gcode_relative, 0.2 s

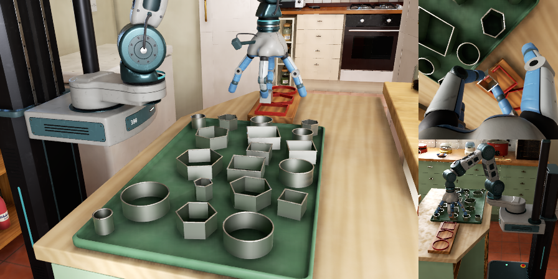R 507 146 101, 0 -1 -100, 2 100 -1, 28, tips 0 -23 157, 98 0 156, 0 24 157, -99 0 156. Base. Camera 673 -891 383, -29 88 -38, 95 30 -3

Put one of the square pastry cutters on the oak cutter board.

G91 G1 X6.5 Y34.9 Z-1.1 A0.2 B0.0 C0.6 S13.2
